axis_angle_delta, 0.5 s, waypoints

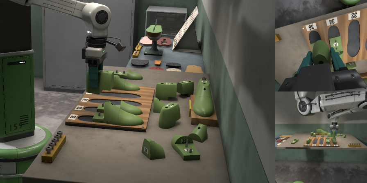R 669 -16 141, 0 1 -100, -66 75 1, 53. Base. Camera 1841 -812 566, -73 61 -31, 63 78 5

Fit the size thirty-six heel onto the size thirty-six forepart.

position: 0.0 -3.6 -6.5; rotation: -0.07 -0.05 1.00 3.7; gripper: 4.1
base: 0.0 0.0 0.0
